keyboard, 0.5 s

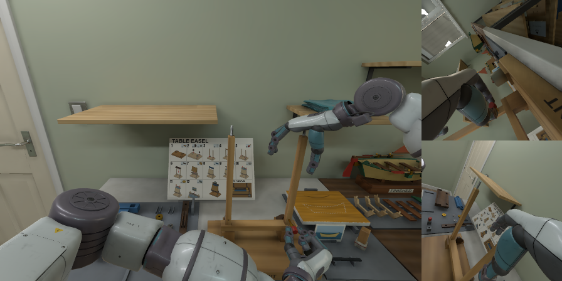R 243 249 532, -16 98 14, -70 -21 69, 100, tips 21 -2 153, 34 118 155, 10 118 155. L 260 467 466, -4 1 100, -100 -1 -4, 3, tips 21 -42 153, 24 -74 155, 9 -55 79. Base. Head 0 20. Camera 1389, 0 34 94, 100 0 0

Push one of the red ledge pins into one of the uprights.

L> a1 w7 x3 thumb 1 -9 -4 index 1 8 -4
